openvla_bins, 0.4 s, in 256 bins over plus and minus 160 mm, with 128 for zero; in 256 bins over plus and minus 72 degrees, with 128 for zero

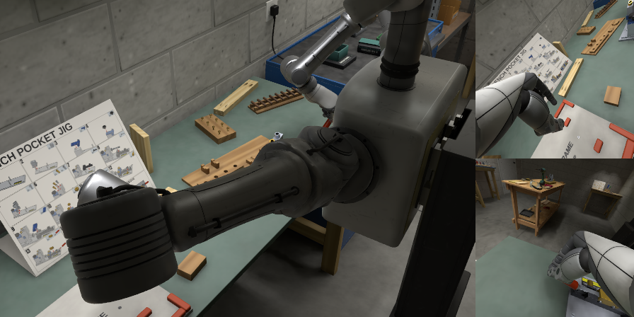R 319 -141 1676, 24 57 79, 80 35 -49, 0, tips 18 45 134, 19 56 136, 7 47 77, -11 44 68. L -249 167 1043, 0 81 59, 37 55 -75, 20, tips 14 -26 134, 17 -76 135, 7 -47 80, -11 -43 71. Base. Camera 1806, 0 -81 -59

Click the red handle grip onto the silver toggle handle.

124 134 126 128 128 128 0 132 142 121 131 113 120 128 128 125 128 129 125 129 127 128 128 128 128 48 128 128 128 128 128 128 128 128 128 128 128 128 128 128 128
